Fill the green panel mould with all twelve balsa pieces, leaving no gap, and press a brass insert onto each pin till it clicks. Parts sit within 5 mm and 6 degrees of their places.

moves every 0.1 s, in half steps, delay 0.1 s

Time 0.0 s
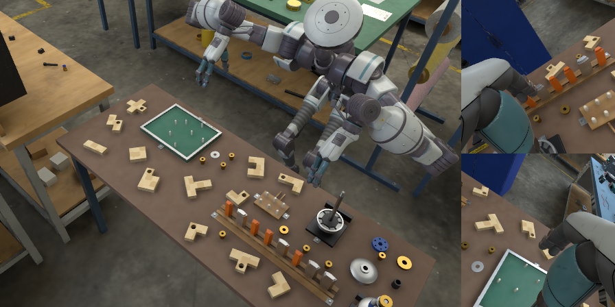C547 R498733573500600501435501424119t521486652i530630654m506630655e476727689 L596747463500600500564500577119t522514652i530370654m506370654e710753488

hold
R500494500e498504494 L500494500
R501482502e495510483 L501480502e484508498
R503464501e495504476 L501462502e473506498
R503452501e496490476 L501452502498500501500e470496500
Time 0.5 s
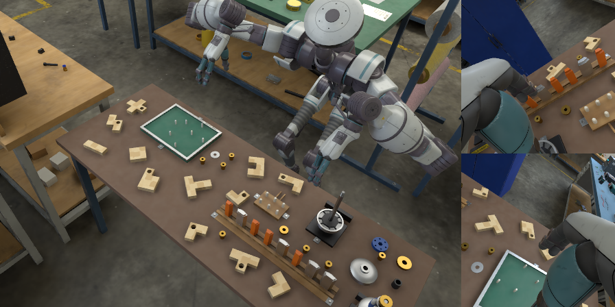C547 R499729573500600501435500424119t521486652i530630654m506630655e475728687 L596743463500600500564500577119t522514652i530370654m506370654e708753488

R501440502e498480475 L502442499e472480501
R501440502501500502500e501478476 L501442502e470478500
R500446500e501474480 L500444500e472474501
R499454498e502472484 L497452499e477474503
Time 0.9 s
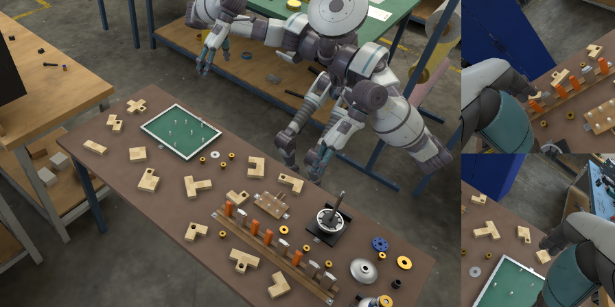C547 R499717573499600500436500424119t521486652i530630654m506630655e475723682 L596731463499600499564501577119t522514652i530370654m506370654e702749488

R499456498500500500500e502470488 L499454498e482470503
R499456498e503470490 L500458500e482472503
R499456498e502470488 L500456500e482474503
R499460498e502474488 L497462499e480478504
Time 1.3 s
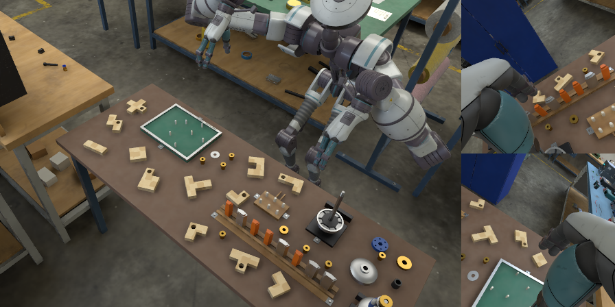C547 R499708573500600500435500424119t521486652i530630654m506630655e475717680 L596722463500600499564501577119t522514652i530370654m506370654e699744489

R499474498e501478493 L497472497e483484505
R499490498502500499500e501494493 L499490498502500499500e486500503
L500502500e487508501
R499502498
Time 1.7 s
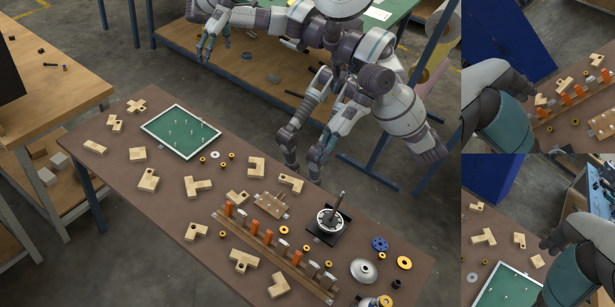C547 R499705573500600501436501424119t521486652i530630654m506630655e476715678 L596719463500600500564500577119t522514652i530370654m506370654e696743489

hold
hold
hold
B502499500
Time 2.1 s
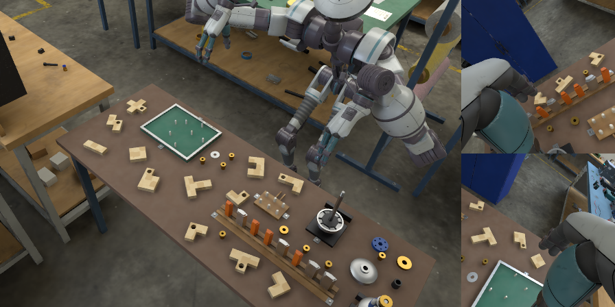C547 R499705573500600501435501424119t521486652i530630654m506630655e476715678 L596719463500600500564500577119t522514652i530370654m506370654e695743489

B509494500
B521486500
B533478500
L486504497 B543471500
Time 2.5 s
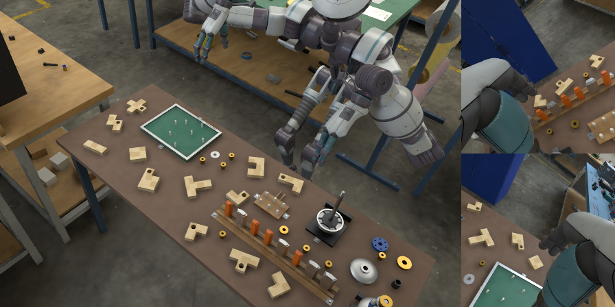C547 R492704571499600501435500424119t521486652i530630654m506630655e468715675 L589718461499600500564501577119t522514652i530370654m506370654e688743487

B550467500
B553465500
B553465500
R503498501 B550466499
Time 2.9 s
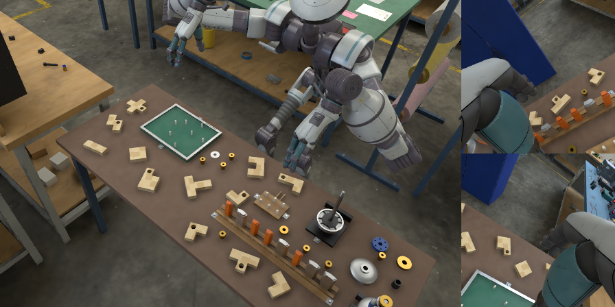C547 R466705563500600501435501424119t521486652i530630654m506630655e444715669 L564719453500600500564500577119t522514652i530370654m506370654e664743480

B545470500
B537476500
B526483500
B514491499
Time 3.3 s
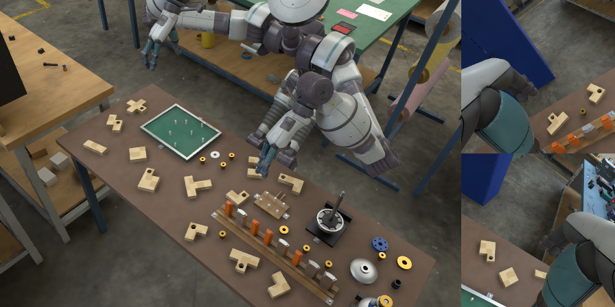C547 R447705558500600501435501424119t521486652i530630654m506630655e426715664 L545720448500600500564500577119t522514652i530370654m506370654e645743475

hold
hold
hold
hold
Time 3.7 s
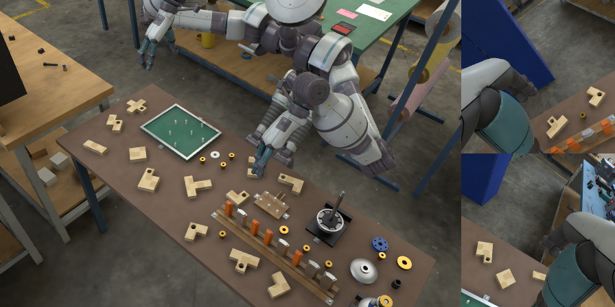C547 R448704558500600501435501424119t521486652i530630654m506630655e425715664 L545719448500600500564500577119t522514652i530370654m506370654e644743475

hold
hold
hold
hold
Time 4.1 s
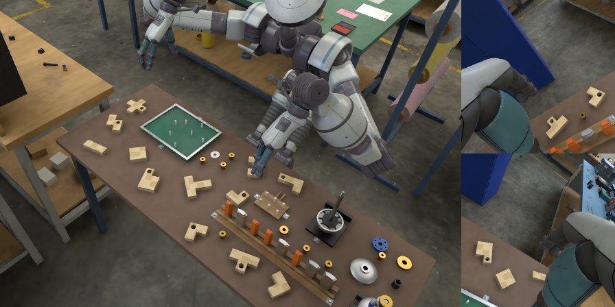C547 R447705558500600501435501424119t521486652i530630654m506630655e425715664 L544719448500600500564500577119t522514652i530370654m506370654e644743474

L497502499500496500500t500498501i500502501m500502500e502494499
L488508498500488500500t500495501i500505501m500506500e504488498
L477516497500478500500t500492501i500508501m500509500e498478496
L467522494500468500500t500493501i500509500m500510500e491472495
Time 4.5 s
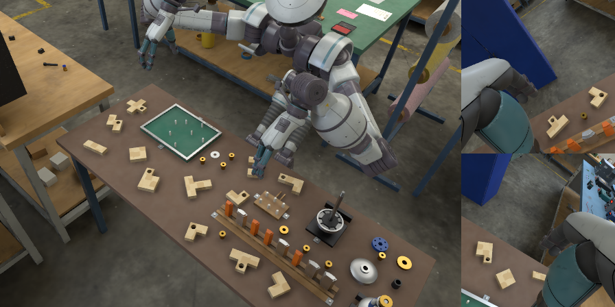C547 R447705558500600501435501424119t521486652i530630654m506630655e425715663 L542721448500600500558500581112t522508653i530377655m506376654e644741474

L457532490500456500500t500494500i500504500m500505500e482464492
L448540489500446500500t499495500i500504500m500505500e468460491
L442548489500442500500t500496500i500503500e455450490
L437548489500440500500t500488501i500509501m500505500e449442491
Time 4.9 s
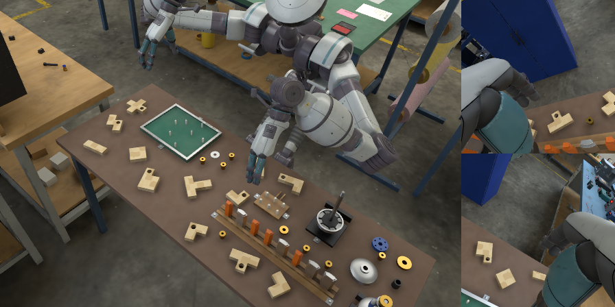C547 R447704558500600501435501424119t521486652i530630654m506630655e425715664 L533728446500600501527499596097t521501653i530383655m506383654e638733472

L436552487497438499500t500499500i500500499m500501500e441438492
L438552486497436499500i500499500e433436495
L439556488498438501500e426440498
L439558488500438500500i500499500e419436503
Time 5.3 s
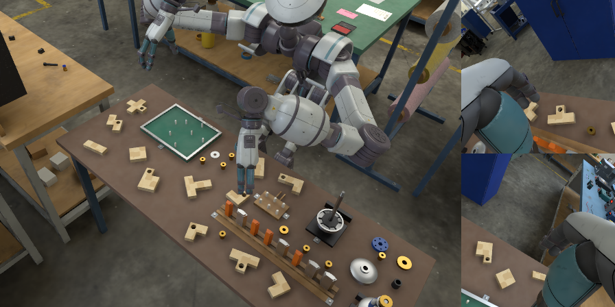C547 R447705558500600501435501424119t521486652i530630654m506630655e425715663 L520739443500600500484500599094t521499653i530385655m506385654e625720471

L439564488500438500500e412434508
L438564486500438500500e404434514
L440570486497438499500e397448518
Re501496502 L440572486497438499500e389464524
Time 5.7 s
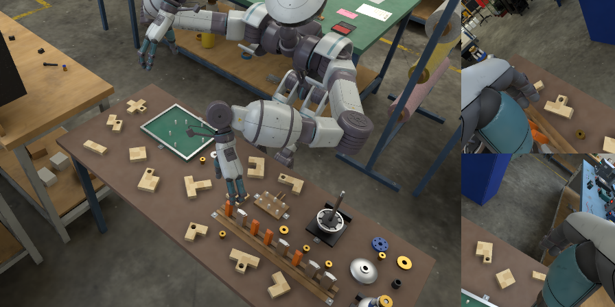C547 R447704558500600501435501424119t521486652i530630654m506630655e425715663 L508752440500600501444500583095t521500653i530384655m506385654e606708474

Re501496502 L439582488498438501500e382478529
L439592488500438500500e378490535
L441602488500440500500e375496543
L445608488500446500500e375506549
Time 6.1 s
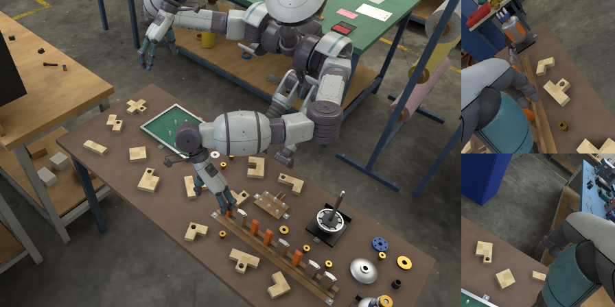C547 R447704558500600501435501424119t521486652i530630654m506630655e425715664 L496770438500600501414500551095t521500653i530384655m506385654e581705481

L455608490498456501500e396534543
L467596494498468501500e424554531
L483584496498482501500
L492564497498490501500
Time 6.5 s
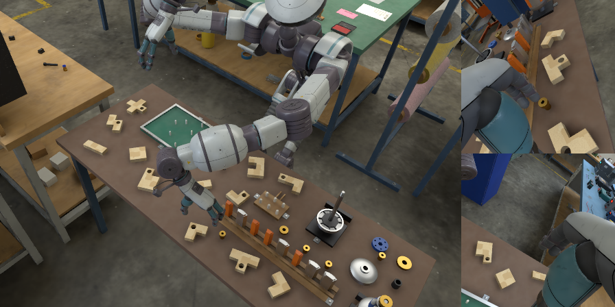C547 R447705558500600501435501424119t521486652i530630654m506630655e425715664 L489790436500600501404500529095t521500653i530384655m506385654e565714488

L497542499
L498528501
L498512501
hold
